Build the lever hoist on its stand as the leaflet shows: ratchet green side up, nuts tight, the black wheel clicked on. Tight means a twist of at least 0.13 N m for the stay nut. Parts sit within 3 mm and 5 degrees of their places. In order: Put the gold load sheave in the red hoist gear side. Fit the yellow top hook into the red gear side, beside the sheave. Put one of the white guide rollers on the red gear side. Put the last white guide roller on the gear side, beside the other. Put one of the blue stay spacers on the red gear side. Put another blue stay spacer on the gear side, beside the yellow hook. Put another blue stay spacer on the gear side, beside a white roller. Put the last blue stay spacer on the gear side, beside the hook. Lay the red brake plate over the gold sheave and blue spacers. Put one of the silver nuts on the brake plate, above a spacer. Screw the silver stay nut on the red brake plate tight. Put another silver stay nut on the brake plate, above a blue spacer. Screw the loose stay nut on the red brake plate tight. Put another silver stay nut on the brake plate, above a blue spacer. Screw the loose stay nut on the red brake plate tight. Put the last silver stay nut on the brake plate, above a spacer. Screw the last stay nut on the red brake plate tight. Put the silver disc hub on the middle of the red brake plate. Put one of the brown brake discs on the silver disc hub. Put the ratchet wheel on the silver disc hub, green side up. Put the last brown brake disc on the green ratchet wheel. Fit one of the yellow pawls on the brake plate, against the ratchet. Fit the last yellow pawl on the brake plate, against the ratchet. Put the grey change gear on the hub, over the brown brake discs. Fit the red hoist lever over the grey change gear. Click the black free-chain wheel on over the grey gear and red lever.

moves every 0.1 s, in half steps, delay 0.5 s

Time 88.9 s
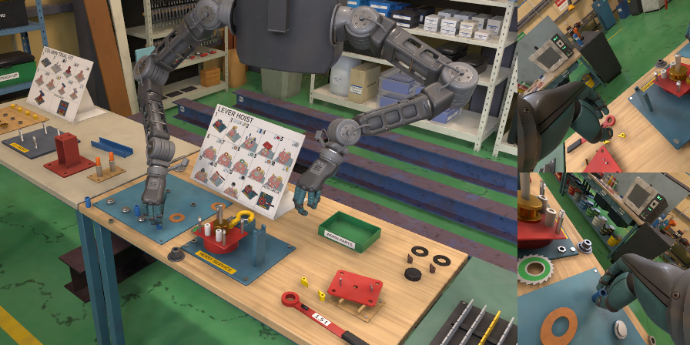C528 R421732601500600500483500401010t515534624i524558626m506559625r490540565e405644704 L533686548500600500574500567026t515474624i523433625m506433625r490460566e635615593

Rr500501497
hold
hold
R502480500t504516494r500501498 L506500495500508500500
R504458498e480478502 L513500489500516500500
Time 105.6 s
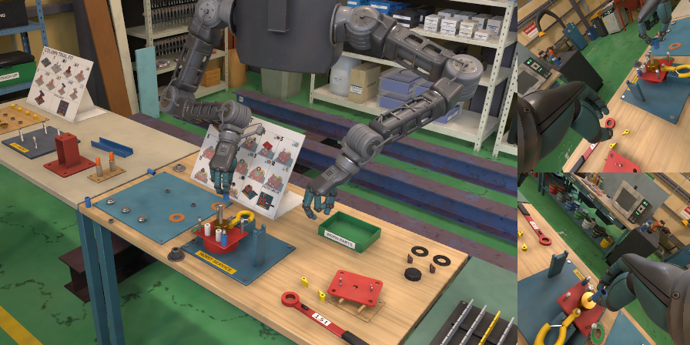C528 R479695584500600501463501407008t514535624i524558625m506559625r490543556e432663678 L540686542500600500593500538026t515474624i523433625m506433625r490460566e637610593

R500514500
hold
hold
hold
hold
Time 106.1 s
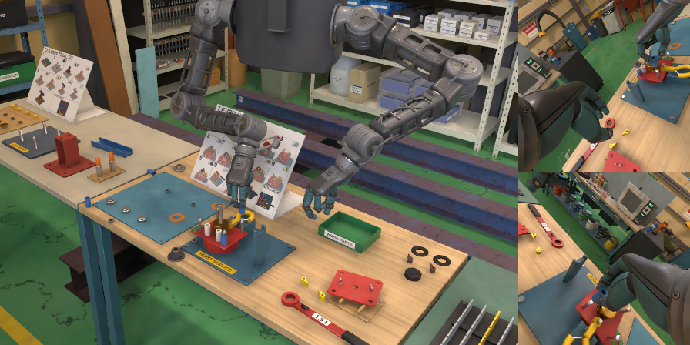C528 R488704579500600501465501407008t514535624i524558625m506559625r490543556e441665674 L540686542500600500593500538026t515474624i523433625m506433625r490460566e637610593

R500500500498500500500t502517494i499492497
R500504502
R501506506496500500500
R501506506496500500500
R500508504496500500500
R500510500
R500512500
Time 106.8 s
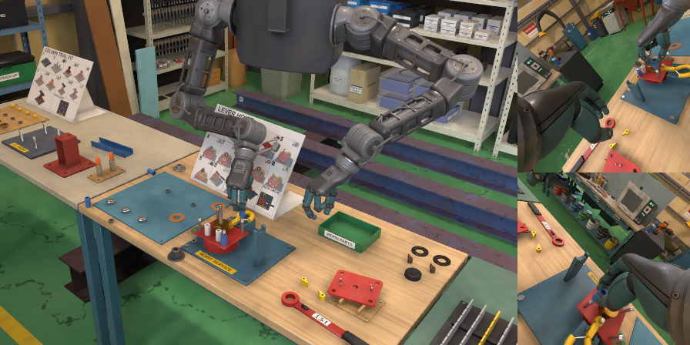C528 R488706579500600500465500406008t514535624i524558625m506559625r490543556e440664674 L540686542500600500593500538026t515474624i523433625m506433625r490460566e637610593

R500510500
R500510500
R500510500
R500512500
R500512500
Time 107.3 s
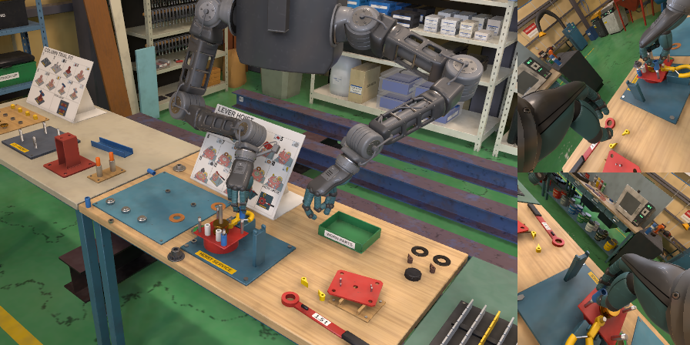C528 R488708580500600497465497406008t514536624i525558625m506559625r490543556e439665676 L540686542500600500593500538026t515474624i523433625m506433625r490460566e637610593

R500510500
R500510500
R500510500
R500512500
R500512500
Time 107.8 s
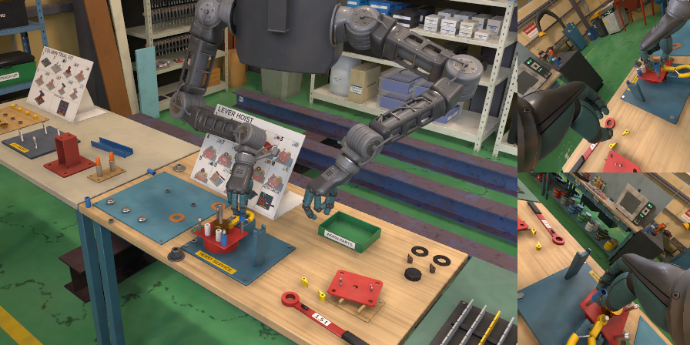C528 R488711580500600497465497407008t514536624i525558625m506559625r490543556e440665676 L540686542500600500593500538026t515474624i523433625m506433625r490460566e637610593

R500512500
R500510500
R500510500
R500512500
R500512500
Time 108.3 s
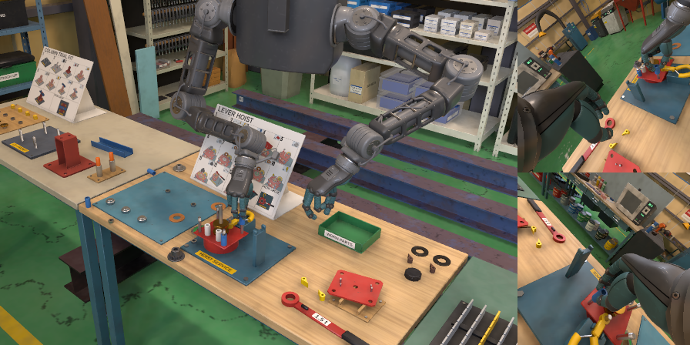C528 R488713580500600497465497407008t514536624i525558625m506559625r490543556e440665676 L540686542500600500593500538026t515474624i523433625m506433625r490460566e637610593

R500512500
R500512500
R500512500
R500510500
R500510500
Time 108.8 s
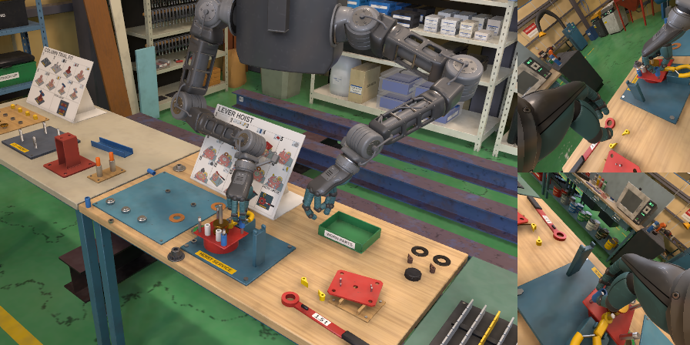C528 R488716580500600497465497407008t514536624i525558625m506559625r490543556e441665677 L540686542500600500593500538026t515474624i523433625m506433625r490460566e637610593

R500512500
R500512500
R500512500
R500508500
hold
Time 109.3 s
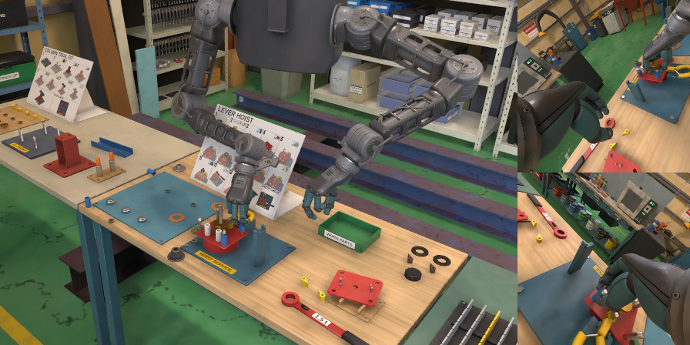C528 R488719580500600497465497407008t514536624i525558625m506559625r490543556e441666677 L540686542500600500593500538026t515474624i523433625m506433625r490460566e637610593

hold
Rt501509498i499496499m500496499
Rt500499500i500499500m500499500
Rt500498500i500502500m500502500
Rt500496500i500504500m500504500
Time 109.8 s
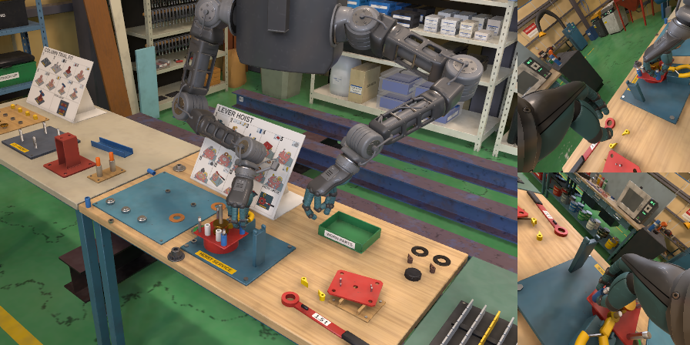C528 R488722580500600497465497407008t514535624i525558625m506559625r490543556e442666677 L540686542500600500593500538026t515474624i523433625m506433625r490460566e637610593

Rt500493500i500509500m500509500r500499502
R500502500t501493500i499509500r500499505
Rt501496500i499505500m500504500r500499505
Rr500499506
Rr500499505
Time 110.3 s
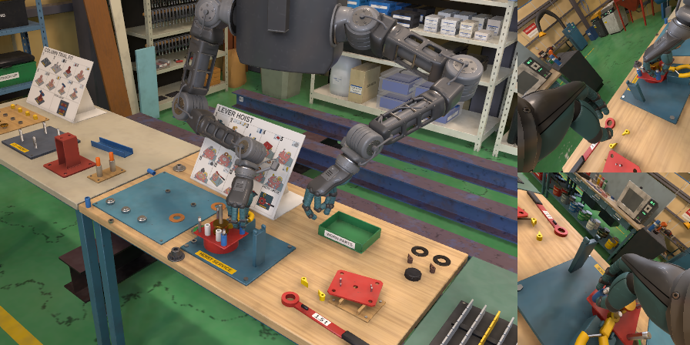C528 R488722580500600497465497407012t514533624i525559625m506560625r490543556e442666677 L540686542500600500593500538026t515474624i523433625m506433625r490460566e637610593

Rr500499504
hold
hold
R500474500t500499500i500501500m501501500
R500446500
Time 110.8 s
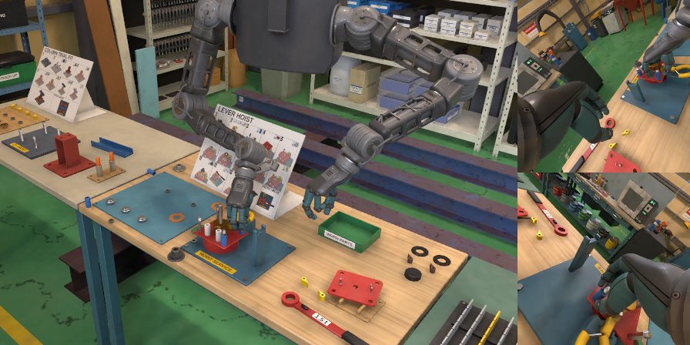C528 R488722580500600497465497407027t515526624i524568625m506568625r490541563e442666677 L540686542500600500593500538026t515474624i523433625m506433625r490460566e637610593

R500416500
R494406503e485494493
R471414513500502500500e470490503
R442436526500504502500e454488520
R417464538500506500500e442484544
R404488543500508500500e435480558
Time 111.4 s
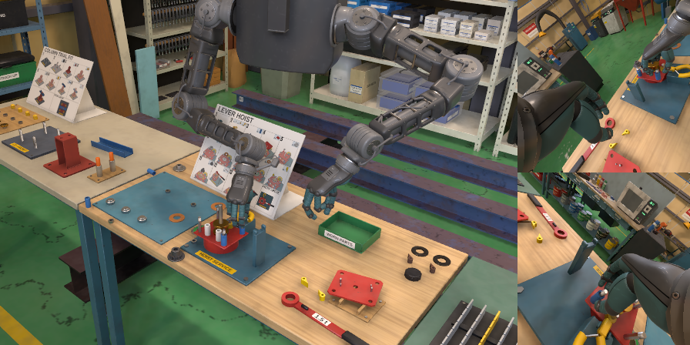C528 R488717580500600497465497406028t515526624i524568625m507568626r490540566e441666677 L540686542500600500593500538026t515474624i523433625m506433625r490460566e637610593

R396502546502510500500e434472565
R394508544502510500500e434468567
R394508544502510500500e438462566
R394512546500512500500e440458566
R396512546500512500500
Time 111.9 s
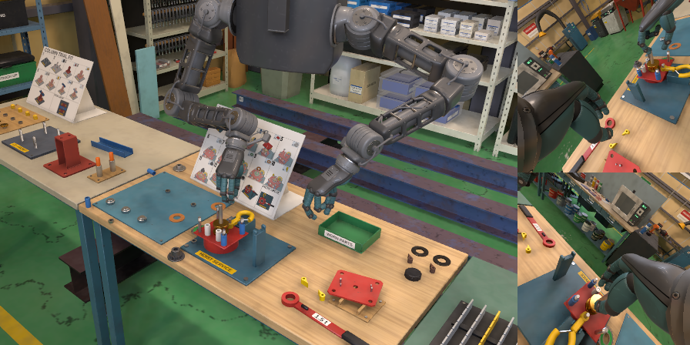C528 R479699584499600497462497407028t515525624i524569625m507569626r490540566e432663681 L540686542500600500593500538026t515474624i523433625m506433625r490460566e637610593

R396514546502514500500
R394514544502514500500
R394516544502514500500
R396518546500514500500e454436549
R396518546500514500500
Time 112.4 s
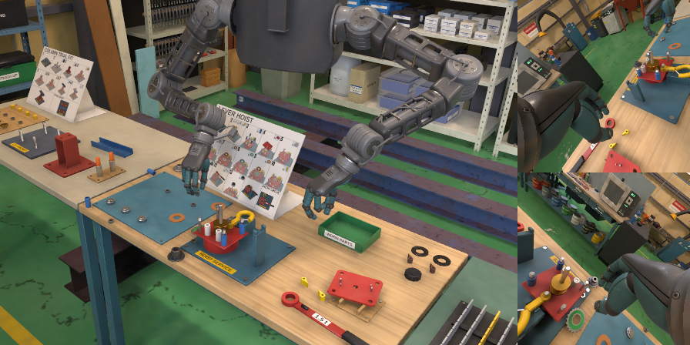C528 R452701595500600497454497411028t515525624i524569625m507569626r490540566e416655697 L540686542500600500593500538026t515474624i523433625m506433625r490460566e637610593

R396518546500514500500
R396520546502514500500
R396522546502514500500
R396522544502514500500
R396522546502514500500
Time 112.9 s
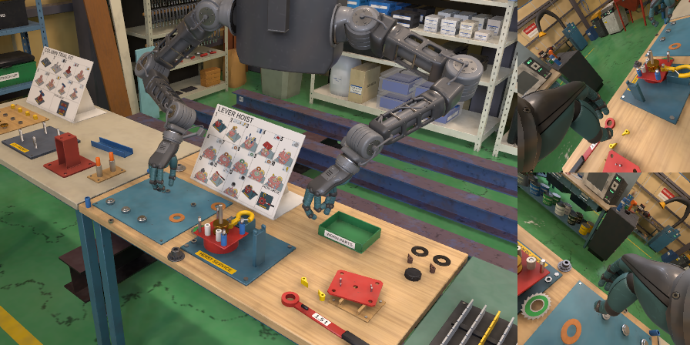C528 R426704606500600498444498417028t515525624i524569625m507569626r490540566e404641711 L540686542500600500593500538026t515474624i523433625m506433625r490460566e637610593

R398524546500512500500e479446510
R398526546500512500500e480452506
R398528544500512500500
R400530544502510500500
R403530541502508502500
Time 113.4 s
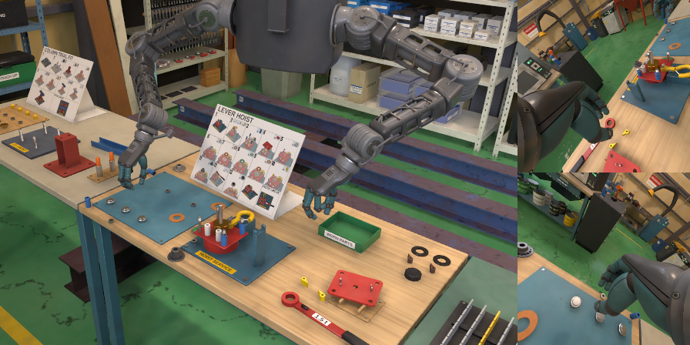C528 R399709618500600499435499424028t515525624i524569625m507569626r490540566e396625719 L540686542500600500593500538026t515474624i523433625m506433625r490460566e637610593

R415530536500508502500
R429530531500508500500
R444532525
R458532518
R475530510500502502500
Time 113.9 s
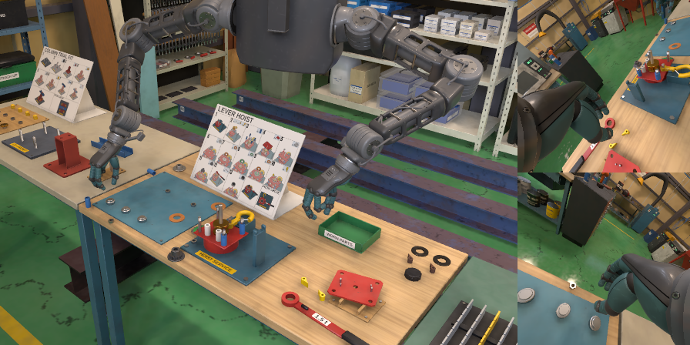C528 R374715629500600499428500431028t515525624i524569625m507569626r490540566e392615721 L540686542500600500593500538026t515474624i523433625m506433625r490460566e637610593

R488524505
R498514500
hold
R500500500
hold
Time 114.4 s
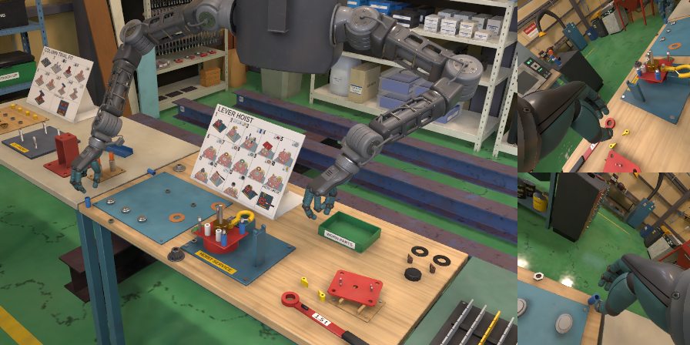C528 R356723636500600500424500435028t515525624i524569625m507569626r490540566e392617720 L540686542500600500593500538026t515474624i523433625m506433625r490460566e637610593

hold
hold
R497512494
R497524490500500498500
R499530492
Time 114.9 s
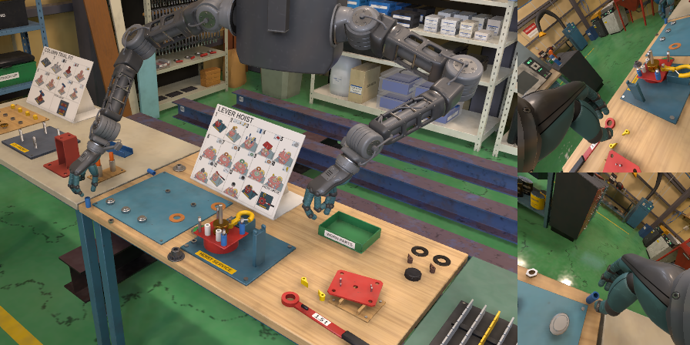C528 R355726636500600500424500435028t515525624i524569625m507569626r490540566e394621720 L540686542500600500593500538026t515474624i523433625m506433625r490460566e637610593

R500526496
R498522500
R500516498
hold
hold
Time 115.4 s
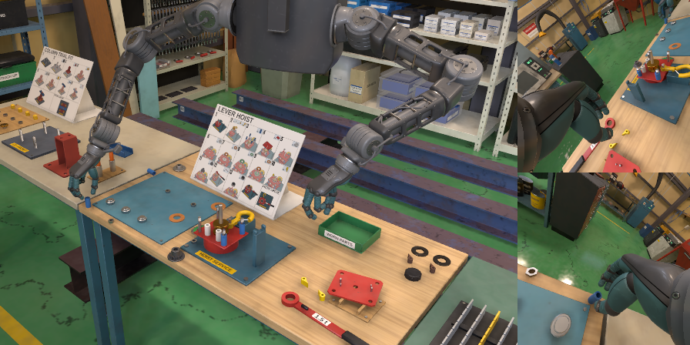C528 R355729635500600500424500435028t515525624i524569625m507569626r490540566e395623719 L540686542500600500593500538026t515474624i523433625m506433625r490460566e637610593

hold
Rt500506500i500495500m500494500
hold
Rt500505500i500495500m500494500
Rt500504500i500495500m500494500
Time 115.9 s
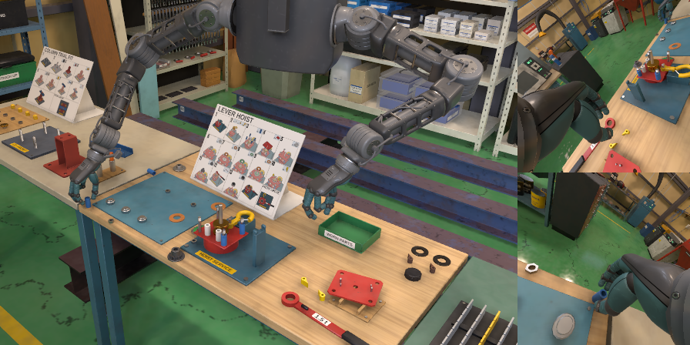C528 R355734635500600500424500435028t515525624i524569625m507569626r490540566e396628717 L540686542500600500593500538026t515474624i523433625m506433625r490460566e637610593

Rt500505500i500495500m500494500
R500502500t500505500i500495500m500494500
Rt500499500i500495500m500499499
Rt500502499i500498500m499498499
Rt501510497i499498499m499495498r500500499
Rt502517495i499496498m499493497r500500497
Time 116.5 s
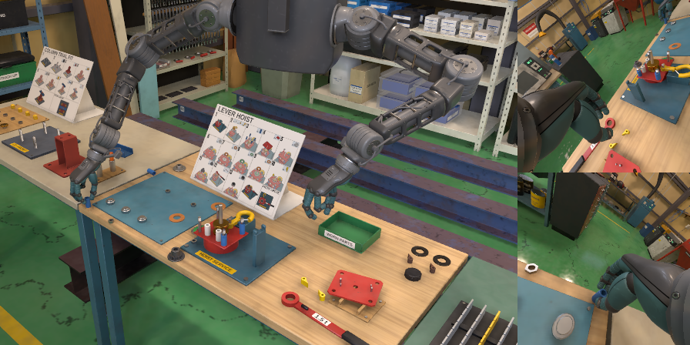C528 R355733635500600500424500435014t515532625i524561625m507560626r490540566e396628717 L540686542500600500593500538026t515474624i523433625m506433625r490460566e637610593

Rt501515496i499495498
Rt501513496i499494498m500493497r500500497
Rr500500497
hold
Rr500501497
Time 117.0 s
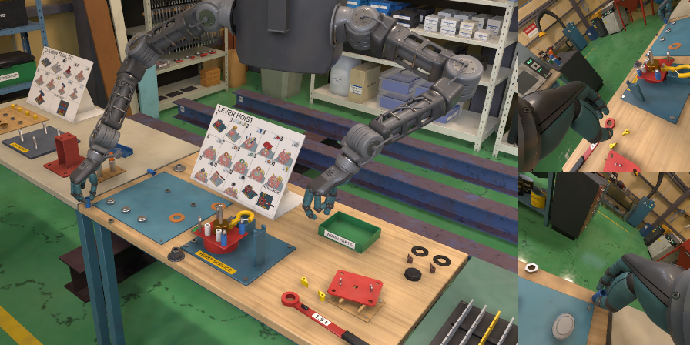C528 R355734635500600500424500435010t515533624i524558626m506557626r490540565e397628717 L540686542500600500593500538026t515474624i523433625m506433625r490460566e637610593

hold
hold
Rt500512496r500501497
hold
hold
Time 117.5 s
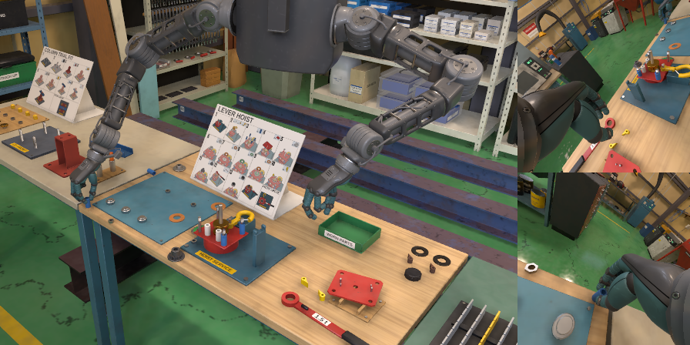C528 R354734635500600500424500435009t515535624i524559626m506557626r490541560e397628717 L540686542500600500593500538026t515474624i523433625m506433625r490460566e637610593

R504480498
R512458495
R533442483
R557442468
R582448454e492482501
R592454449t500514496i498492497r500501500
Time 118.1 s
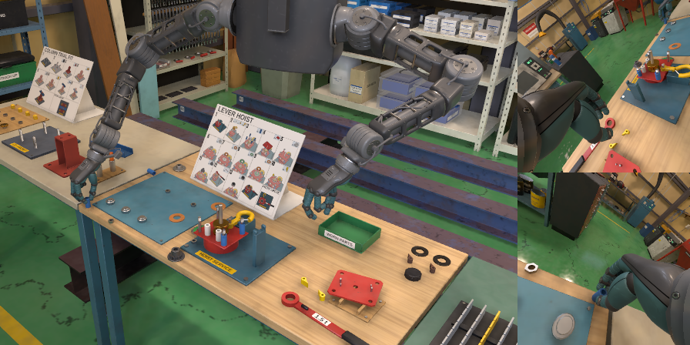C528 R354734635500600500424500435009t515534624i524558626m506557626r490542556e397628717 L540686542500600500593500538026t515474624i523433625m506433625r490460566e637610593

R595458445t501516495m500492497
R599462444t501517494i498491497m499491496
R601464444
R599468444500502500500
R599470444
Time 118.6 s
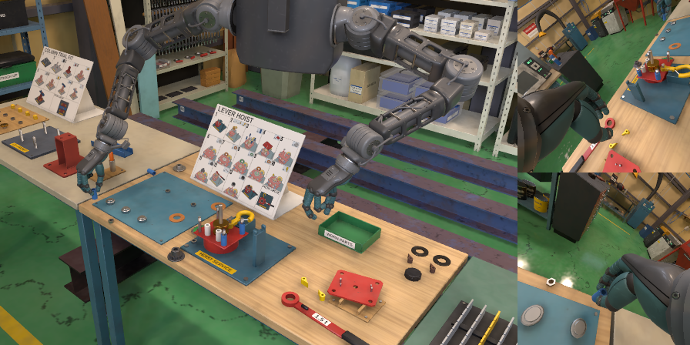C528 R365722630500600500424500435009t515534624i524558626m506558626r490542556e394621720 L540686542500600500593500538026t515474624i523433625m506433625r490460566e637610593

R601472442t501514495i498492497m500492496e528560461
R601474442t500511496i498493497m501493497
R599474442t501513496
R601478444t501512497i499494498
R603478444t501513496m499494497
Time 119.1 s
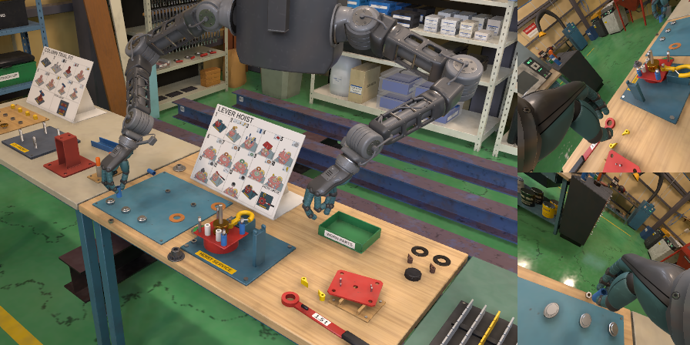C528 R390712616500600500423500436008t515535624i524558625m505557626r490543556e397630717 L540686542500600500593500538026t515474624i523433625m506433625r490460566e637610593

R603480442e549556429
R601482442e551548425
R599486444e555542424
R597488447t501514495i498493497m500493497e559538428
R590494451t501512496e556530432
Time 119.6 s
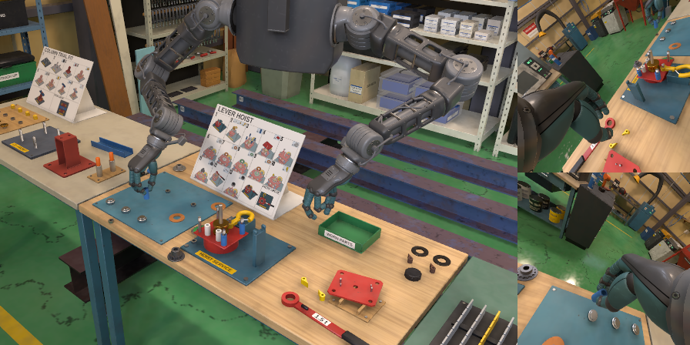C528 R415706602500600500423500436009t514534624i523558625m507557626r490543556e407645705 L540686542500600500593500538026t515474624i523433625m506433625r490460566e637610593

R576498457t501513496
R561506464t501512496i499494498
R548510473
R531518485
R513518493
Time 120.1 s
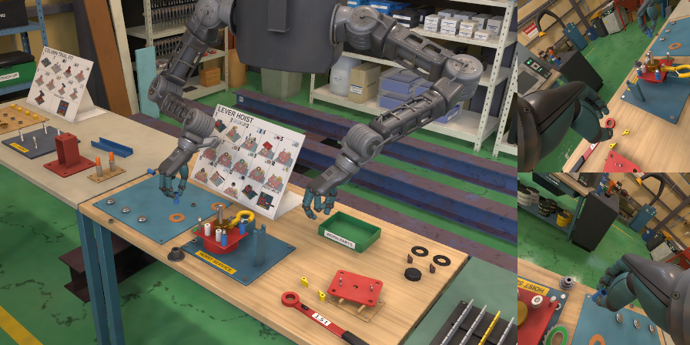C528 R441702588500600500423500436008t515534624i524558625m506557626r490543556e420658687 L540686542500600500593500538026t515474624i523433625m506433625r490460566e637610593

R502514498
R500506500
hold
hold
hold
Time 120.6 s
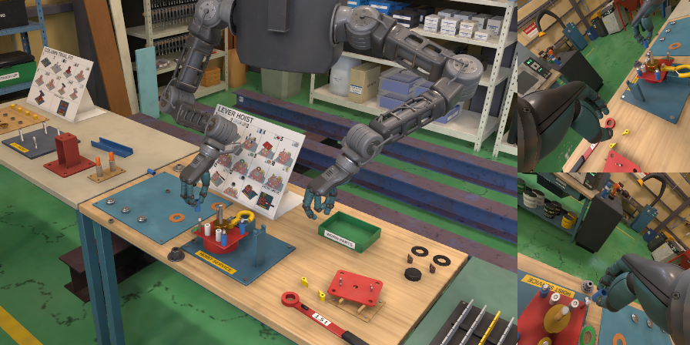C528 R455703580500600500423500436009t515534624i524558625m506557626r490543556e431662677 L540686542500600500593500538026t515474624i523433625m506433625r490460566e637610593

R500502500
R502506502502502500500
R502510502
R504510502502500502500
R502512502502500502500
R502510502
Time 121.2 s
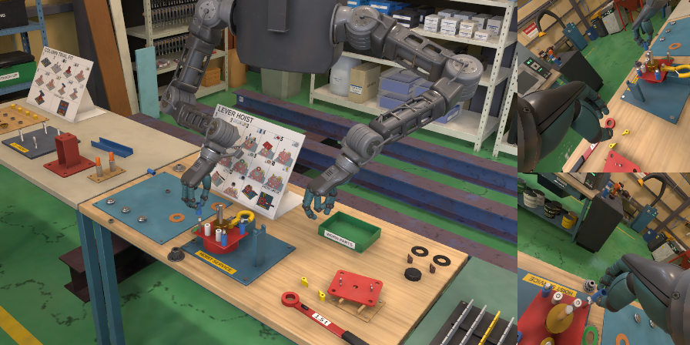C528 R456705580500600500423500436009t515534624i524558625m506557626r490543556e431662677 L540686542500600500593500538026t515474624i523433625m506433625r490460566e637610593

R500512500
R500512500
R500512500
R500510500
R500510500
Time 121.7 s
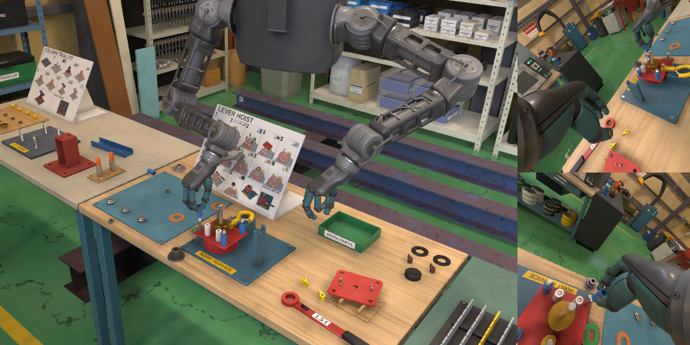C528 R456708581500600502422501437009t515534624i524558625m506557626r490543556e433662677 L540686542500600500593500538026t515474624i523433625m506433625r490460566e637610593

R500512500
R500512500
R500512500
R500510500
R500510500
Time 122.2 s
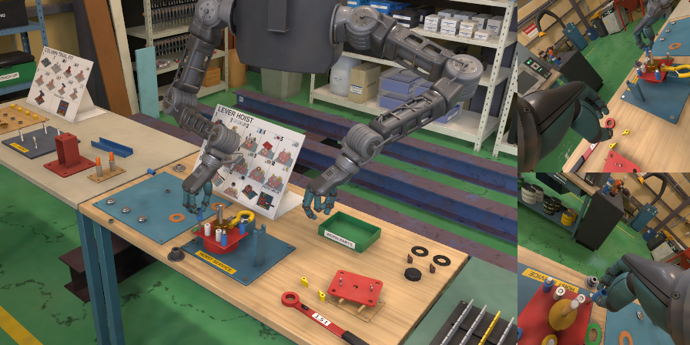C528 R456711581500600502422501437009t515534624i524558625m506557626r490543556e433663677 L540686542500600500593500538026t515474624i523433625m506433625r490460566e637610593

R500510500
R500512500
R500512500
R500512500
R502510500
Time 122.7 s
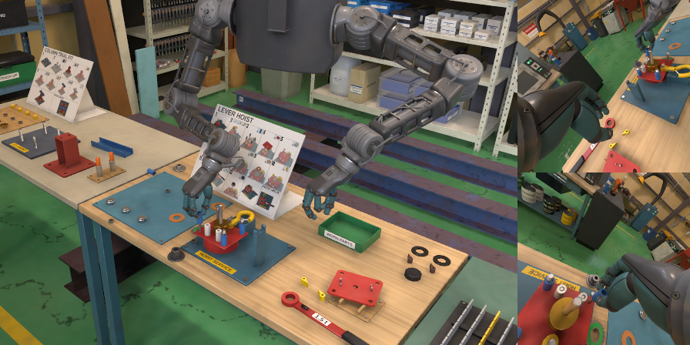C528 R456714581500600502422501437009t515534624i524558625m506557626r490543556e434663677 L540686542500600500593500538026t515474624i523433625m506433625r490460566e637610593

R500510500
R500510500
R500512500
R500512500
R500512500
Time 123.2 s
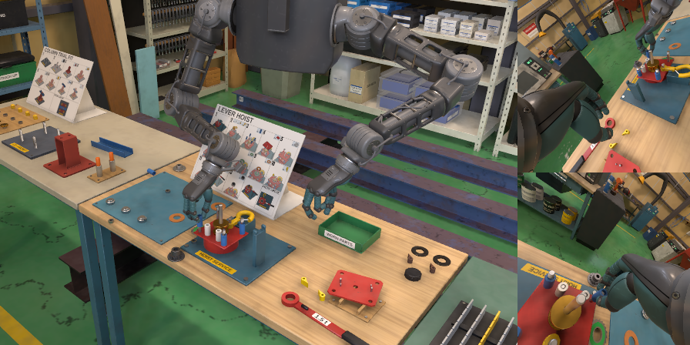C528 R456717581500600502422501437009t515534624i524558625m506557626r490543556e434663678 L540686542500600500593500538026t515474624i523433625m506433625r490460566e637610593

R500512500
R500512500
R500510500
R500510500
R500508500
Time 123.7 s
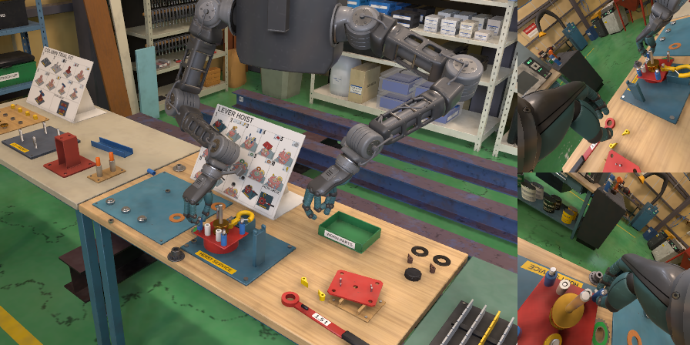C528 R456720581500600502422501437009t515534624i524558625m506557626r490543556e435663678 L540686542500600500593500538026t515474624i523433625m506433625r490460566e637610593

hold
R500504500t502515496m500493497
Rt502517495i499493498m500492497
R500500500t502519494m499491496
Rm499491496
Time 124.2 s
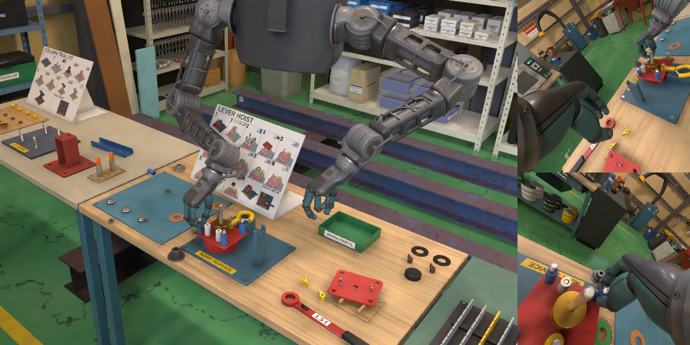C528 R456722581500600502422501437009t515534624i524558625m506557625r490543556e436664678 L540686542500600500593500538026t515474624i523433625m506433625r490460566e637610593

Ri498492497
hold
hold
Rt502515495i499493498m500492497
Rt501506498i500497499m500497499
Rt500499500i500501500m500501500
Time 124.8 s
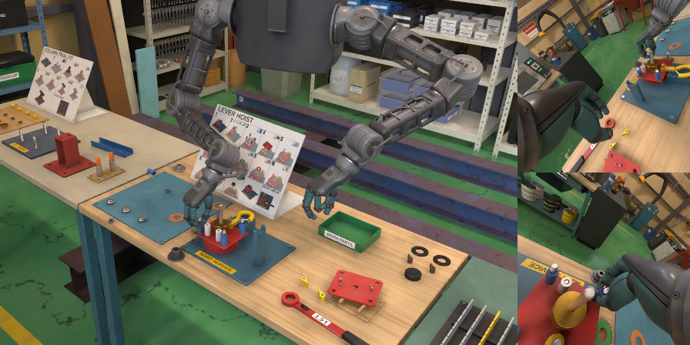C528 R456722581500600502422501437008t515535624i524558625m506557626r490543556e436664678 L540686542500600500593500538026t515474624i523433625m506433625r490460566e637610593

Rt500497500i500503500m500503500
Rt500496500i500505500m500505500
Rt500492500i500509500m500510500r500498504
Rt500494500i500507500r500499505
Rt500497500i500503500m500504500r500499505
Rr500499505
Rr500499504
Rm501500500r500499503
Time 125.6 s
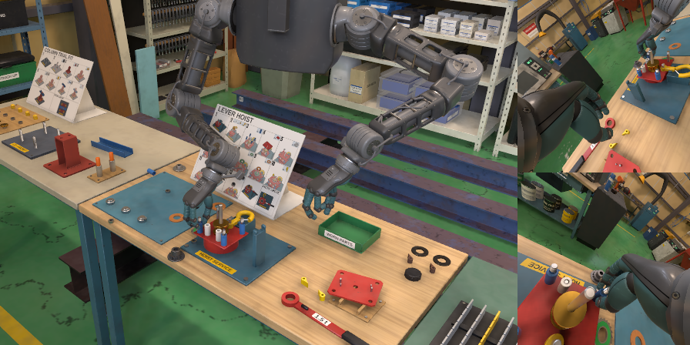C528 R456722581500600502422501437015t515531625i524561625m506560626r490543556e436664678 L540686542500600500593500538026t515474624i523433625m506433625r490460566e637610593

Rr500499502
hold
hold
R500476500
R500452500
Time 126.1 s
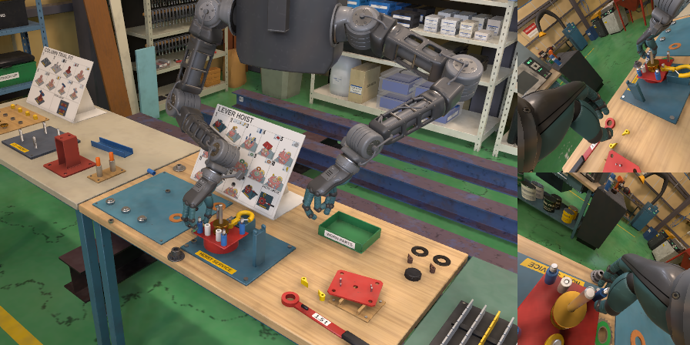C528 R456722581500600502422501437027t515526625i524567625m506567626r490541564e436664678 L540686542500600500593500538026t515474624i523433625m506433625r490460566e637610593

R500440500
R498446500
R500456500
R500468500
R500482500
hold
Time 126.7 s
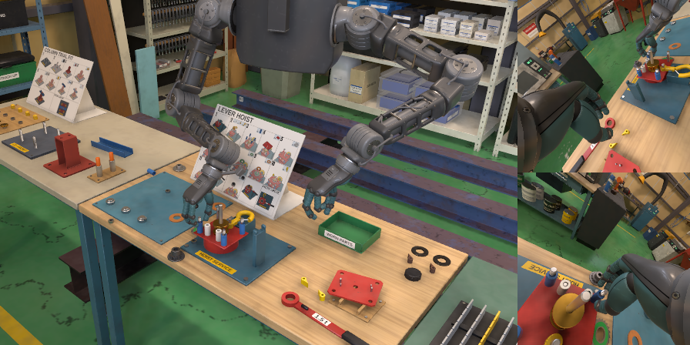C528 R456718581500600502422501437026t515526625i524567625m507567626r490540566e435664678 L540686542500600500593500538026t515474624i523433625m506433625r490460566e637610593

R500500500
hold
hold
B498496500
B495484500
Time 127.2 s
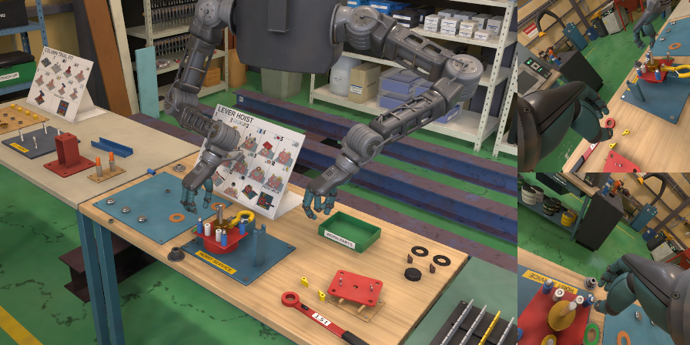C528 R456708581500600502422501437026t515526625i524567625m507567626r490540566e434663677 L540686542500600500593500538026t515474624i523433625m506433625r490460566e637610593

B490469499
B486457499
B485455499
B488462500
B493478500
B498493506
B500501521
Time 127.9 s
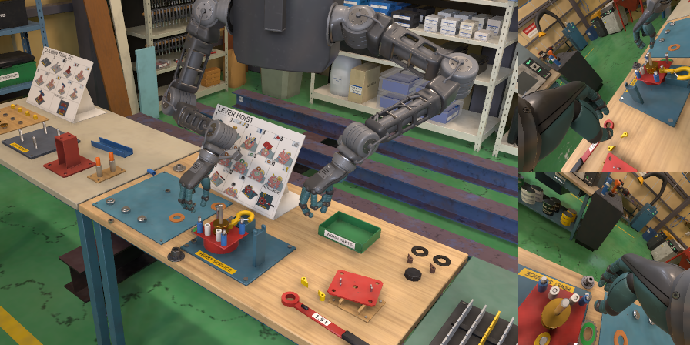C528 R452708584500600502422501437026t515526625i524567625m507567626r490540566e430663681 L536686545500600500593500538026t515474624i523433625m506433625r490460566e633610597

B501502539
B500501549
B500500547
B500500533
hold
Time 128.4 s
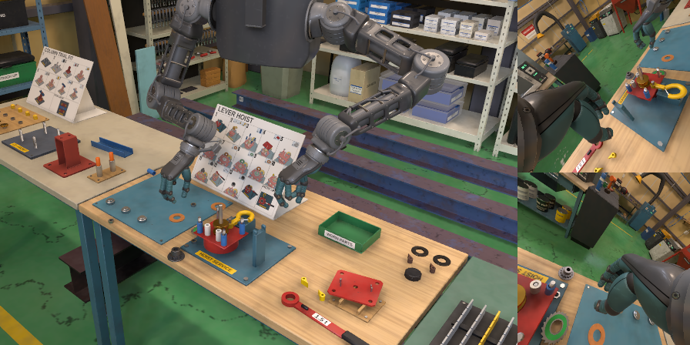C528 R439708595500600502423501437026t515526625i524567625m507567626r490540566e417663692 L523686557500600500593500538026t515474624i523433625m506433625r490460566e620610607

hold
hold
hold
hold
hold
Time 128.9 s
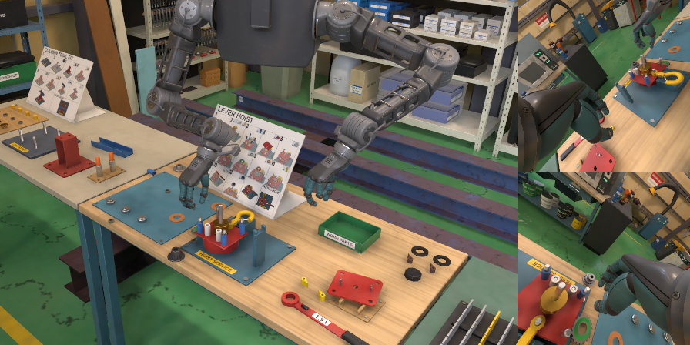C528 R454708586499600502432501427026t515526625i524567625m507567626r490540566e419663678 L543686559500600500586500550026t515474624i523433625m506433625r490460566e632610624

Rt500498500i499504501m499498498
Rt500488502i498516503m499487489
Rt500474501i496526501m499478472
Rt501469499i494530498m500479462
Rt500475497i494522496m501493466
Rt500486497i495512497m501499482
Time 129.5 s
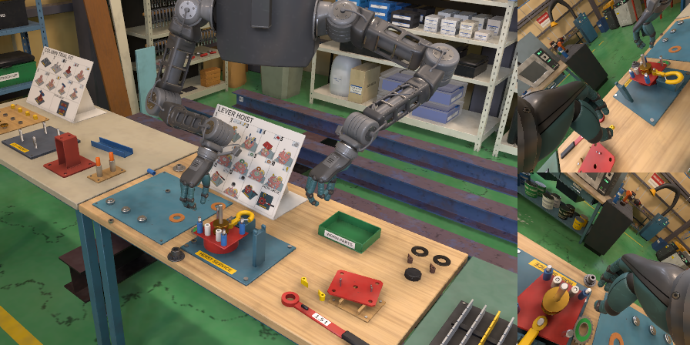C528 R454708586499600502432501426026t515526625i524567625m507567626r490540566e418663678 L543686560500600500586500551026t515474624i523433625m506433625r490460566e632610624

Rm500499492
Rm500499495
R500500502t500502501i500496501
R492502517502500502500t500511501i500488501
R482504540t500512501i500488500
